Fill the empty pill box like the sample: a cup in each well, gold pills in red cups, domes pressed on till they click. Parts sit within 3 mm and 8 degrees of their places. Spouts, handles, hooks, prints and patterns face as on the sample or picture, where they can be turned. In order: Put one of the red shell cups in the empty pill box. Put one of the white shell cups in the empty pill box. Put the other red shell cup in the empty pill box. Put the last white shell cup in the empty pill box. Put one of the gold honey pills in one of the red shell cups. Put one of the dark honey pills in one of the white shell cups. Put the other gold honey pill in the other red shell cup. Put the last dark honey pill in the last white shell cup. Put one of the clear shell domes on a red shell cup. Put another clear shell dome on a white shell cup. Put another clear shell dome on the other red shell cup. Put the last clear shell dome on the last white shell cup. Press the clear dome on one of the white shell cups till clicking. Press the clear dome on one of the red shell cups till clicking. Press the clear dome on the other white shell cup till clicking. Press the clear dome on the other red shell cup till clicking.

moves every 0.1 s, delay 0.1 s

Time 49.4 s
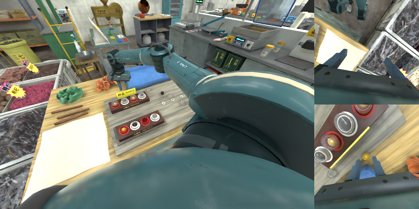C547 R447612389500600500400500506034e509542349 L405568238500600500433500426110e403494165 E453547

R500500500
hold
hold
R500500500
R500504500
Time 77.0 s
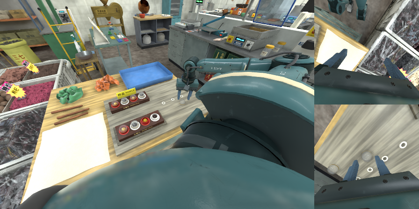C547 R543612369500600500400500506049e600541324 L405568238500600500433500426110e403494165 E453547

R500516501
R500518500
R500515500
R500510500
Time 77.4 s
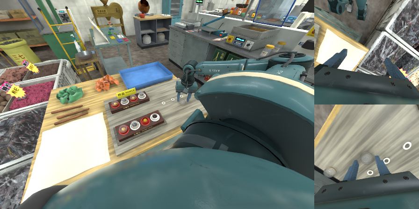C547 R543618370500600500400500506049e599540325 L405568238500600500433500426110e403494165 E453547

R500506500
hold
hold
R500500500500500500486
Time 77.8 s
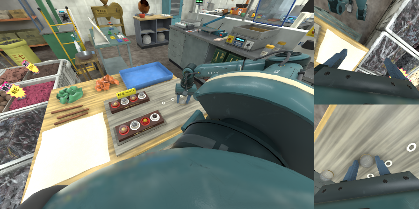C547 R542621370500600500400500506049e598540326 L405568238500600500433500426110e403494165 E453547

hold
hold
hold
R500498500
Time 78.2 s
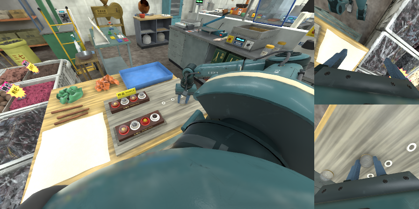C547 R542621370500600500400500506037e598540326 L405568238500600500433500426110e403494165 E453547

R499489499
R496479497
R485474490
R473474481
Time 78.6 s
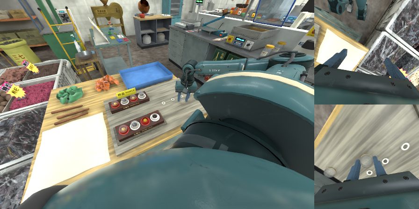C547 R541615368500600500400500506037e599540325 L405568238500600500433500426110e403494165 E453547

R464478475e490501511
R460484472e486501516
R458490471e481499521
R458493470500500500500
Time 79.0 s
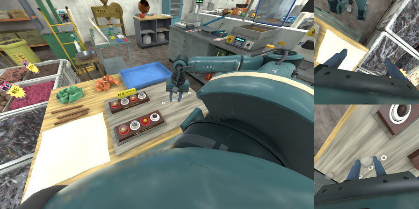C547 R525606357500600500400500506037e596540329 L405568238500600500433500426110e403494165 E453547

R458495469
R458497469
R457499470
R458501470e456495526
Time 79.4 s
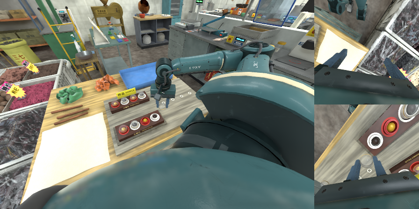C547 R507604344500600501400500506037e583539340 L405568238500600500433500426110e403494165 E453547

R459503471e453494523
R462504473e452495519
R471504480
R482503487
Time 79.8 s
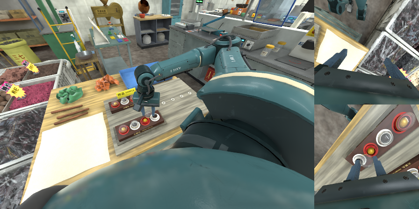C547 R490605332501600501400501506037e563536351 L405568238500600500433499426110e403494165 E453547

R491502493
hold
hold
hold
hold
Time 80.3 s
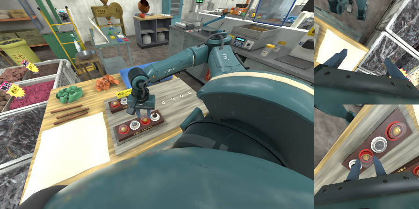C547 R486605329500600500400500506037e556536353 L405567238500600500433500426110e403494165 E453547

R501507500e498498500 Le498495501
R501513500
R500513500
R500509500
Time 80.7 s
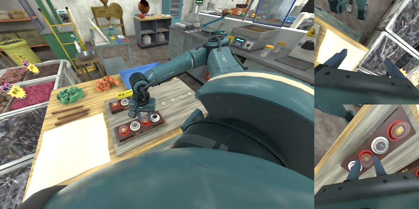C547 R486611329500600500400500506037e555537353 L405569238500600500433500426110e402495166 E453547

R500505500
R500503500500500500509
hold
hold
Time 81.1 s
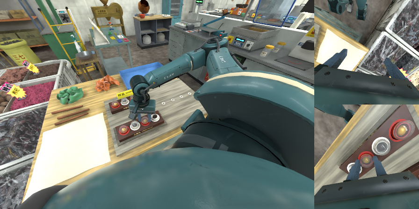C547 R486612329500600500400500506043e555538353 L405569238500600500433500426110e402495166 E453547

hold
R500499500
R500490500
R502479501
R513476507
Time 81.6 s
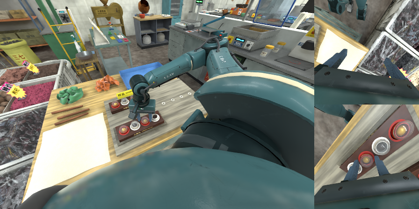C547 R486611329500600500400500506046e555538353 L405569238500600500433500426110e402495165 E453547

R526479513500501500503
R538487518
R545494521
R546498522
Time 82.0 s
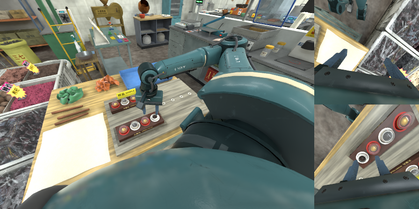C547 R497602334500600500400500507049e570537348 L405569238500600500433500426110e402495166 E453547

R547499523
R547501522500501499500
R547502522
R547502523500501500500e532509463
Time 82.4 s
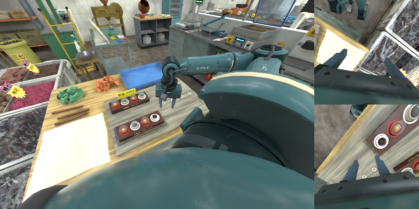C547 R517602344500600500400500508049e591540334 L405569238500600500433500426110e402495166 E453547

R547502523e529510463
R546503523e522507468
R546505522501501499500e517504472
R547506522e514504474
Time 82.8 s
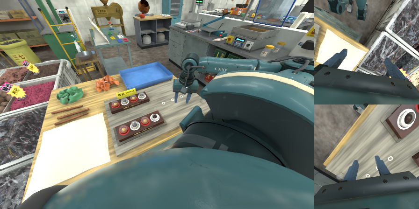C547 R538603354499600500400499509049e604543318 L405569238500600500433500426110e402495166 E453547

R547506523500501499500e510502480
R546508523e508502483
R545510522e505503488
R543512521501501500500
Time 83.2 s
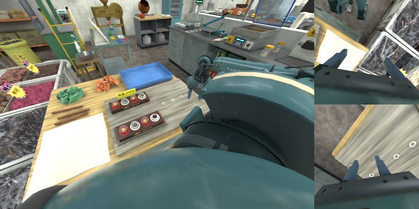C547 R558606364500600500401500510049e609544309 L405569238500600500433500426110e402495166 E453547

R540514519
R530513514
R519511509
R509506504500500499500
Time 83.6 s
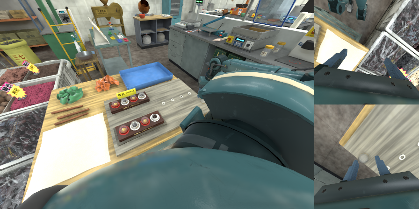C547 R575611372499600500401499511049e610544306 L405569238500600500433500426110e402495165 E453547

hold
hold
R500508501e499505501
R500516502
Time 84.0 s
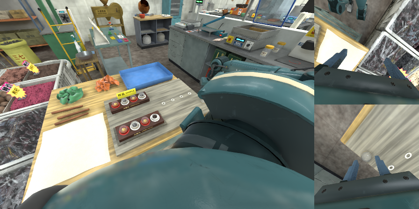C547 R577613373500600500401500511049e610544307 L405569238500600500433500426110e402495166 E453547

R500517502
R500514500
R500510499
R500507499
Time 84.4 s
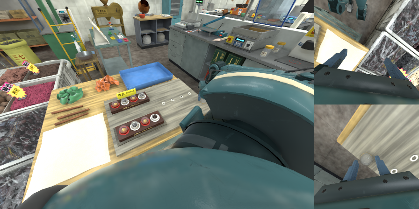C547 R577620374500600500401500511049e609545308 L405569238500600500433500426110e402495166 E453547

hold
hold
R500500500500500500486
hold
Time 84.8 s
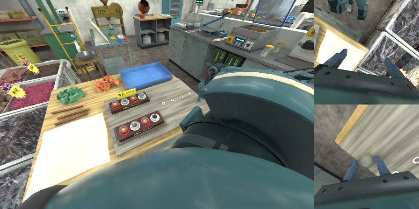C547 R577622373500600500401500511049e609545308 L405569238500600500433500426110e402495166 E453547

hold
hold
R500498500
R499488500
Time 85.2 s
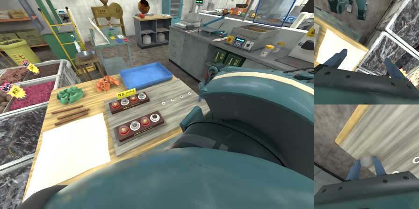C547 R577622373500600500401500511037e609545308 L405569238500600500433500426110e402495166 E453547

R494478498
R480474490e502501495
R465475483e501501498
R456480480e498499505
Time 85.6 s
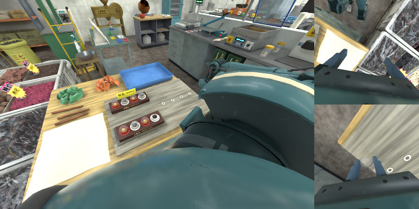C547 R573614371500600500401500511037e610545307 L405569238500600500433500426110e402495166 E453547

R452486478e497498509
R451490477e494499514
R451493476e491499519
R450495476
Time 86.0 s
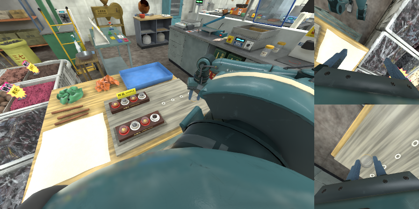C547 R553607362501600501401501511037e608544311 L405569238500600500433500426110e402495166 E453547

R450497476
R450498476
R450499476
R450500477
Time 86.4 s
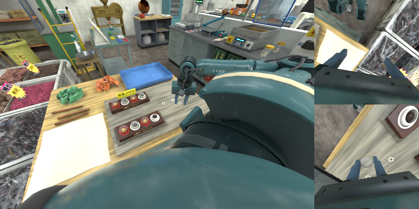C547 R531605351501600500401501511037e600542323 L405569238500600500433500426110e402495166 E453547

R451501477
R452502477
R455503478
R465504483e463494523 Le500500499
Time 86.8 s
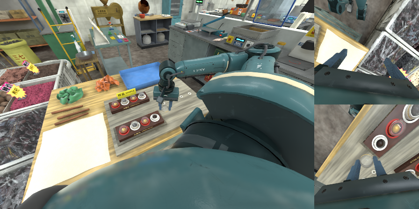C547 R510605341501600500401501511037e584539340 L405569238500600500433499426110e402495166 E453547

R477504490e474494514
R489502495
hold
R500500500
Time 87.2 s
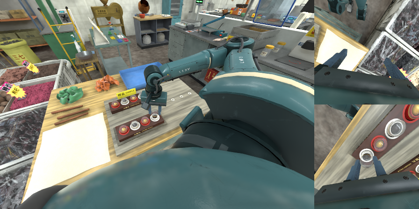C547 R499606336501600500401501511037e571536347 L405569238500600500433500426110e403495165 E453547

hold
hold
hold
R500507500
R500514499
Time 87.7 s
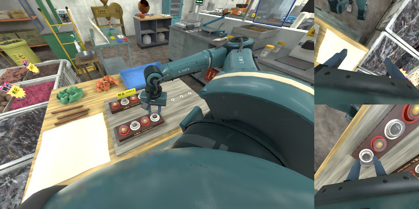C547 R499607336500600500401500511037e571537347 L405569238500600500433500426110e403495165 E453547

R500513499
R500509500
R500505501
R500503500500500501509
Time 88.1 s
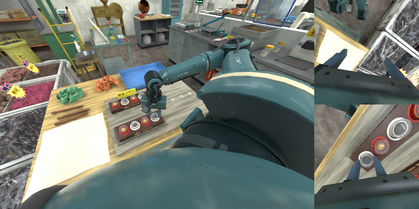C547 R499612335501600500401500511037e570538348 L405569238500600500433500426110e403495166 E453547

hold
hold
hold
R500498500
R500490500
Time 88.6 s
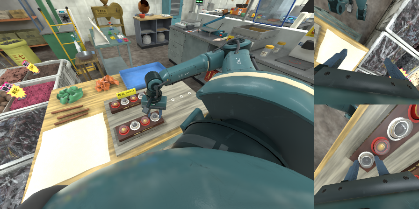C547 R499612335500600500401500511046e571538348 L405569238500600500433500426110e403495165 E453547

R500483500
R500484501
R500490501
R500495501
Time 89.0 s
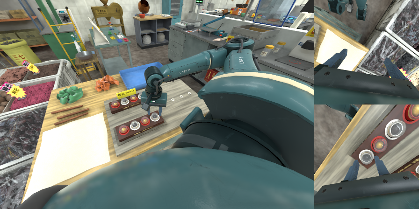C547 R499607336500600500401500511046e572537347 L405569238500600500433500426110e403495166 E453547

hold
hold
R500500500500500500461
hold
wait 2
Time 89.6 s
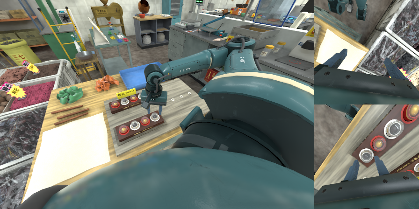C547 R499605336500600500401500511046e572537347 L405569238500600500433500426110e403495165 E453547

hold
hold
hold
hold
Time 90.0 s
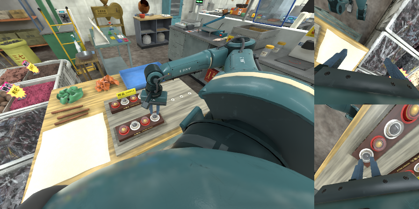C547 R499605336500600500401500511016e572537347 L405569238500600500433500426110e403495165 E453547

hold
hold
R500501500
R500503500
R500505500
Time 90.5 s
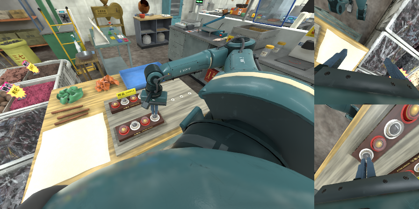C547 R499606336500600500401500511005e572537347 L405569238500600500433500426110e403495165 E453547

R500506500
R500505500
R500503500
hold
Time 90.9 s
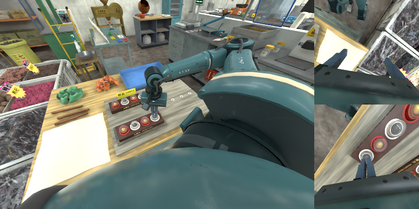C547 R499608336500600500401500511005e572537347 L405569238500600500433500426110e403495166 E453547

hold
R501506500
R501510500
R502513500
R502515501
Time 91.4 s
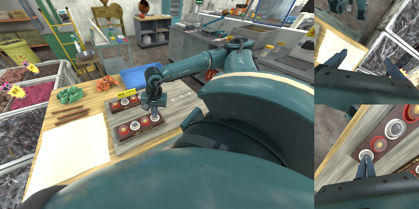C547 R499608336499600501401499511005e572537348 L405569238500600500433500426110e402495166 E453547

R502516500
R502517500
hold
R503516500
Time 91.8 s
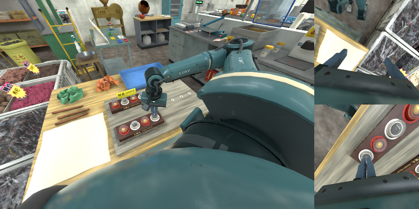C547 R499608336499600501401499511005e572538348 L405569238500600500433500426110e402495166 E453547

R502512500
R502507500
R501504500
R501502500
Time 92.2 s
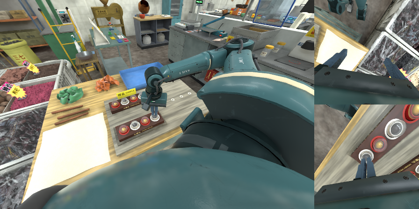C547 R499608336499600501401499511005e572537347 L405569238500600500433500426110e403495166 E453547

R500502500
R500502500
hold
hold
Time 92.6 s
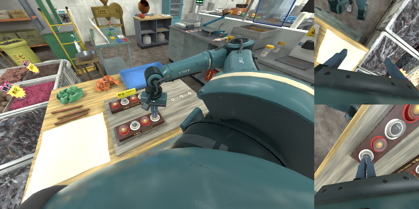C547 R499607336500600500401500511005e572537347 L405569238500600500433500426110e403495166 E453547

R500498499
R498493498
R488492494
R478494489
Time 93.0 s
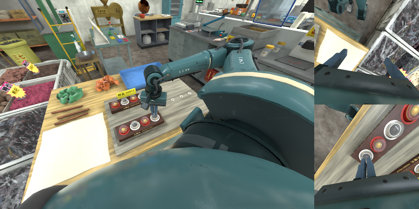C547 R498606335500600500401500511005e571537347 L405569238500600500433500426110e403495165 E453547

R473498487e467493513
R476502488e467493510
R484508492e476500506
R493511497e490503503
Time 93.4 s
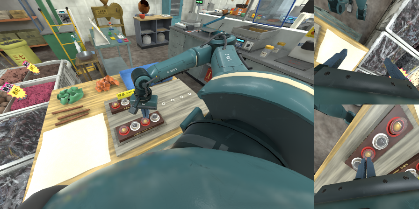C547 R488606330500600500401500511005e559535352 L405569238500600500433500426110e402494166 E453547

R498507499e497502501
R500503500
hold
hold
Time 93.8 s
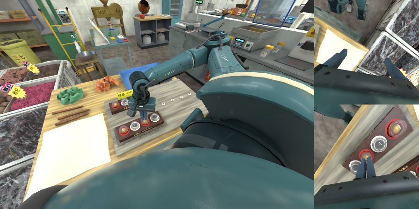C547 R486609329500600500401500511005e556536353 L405570238500600500433500426110e402495166 E453547

R501507500
R501511501
R502513501
R502516501
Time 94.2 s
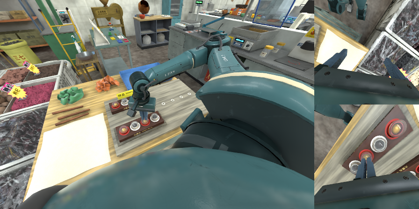C547 R486609330499600501401499511005e556537353 L405570238500600500433500426110e402495166 E453547

R502517501
hold
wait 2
R501512500
R501507500
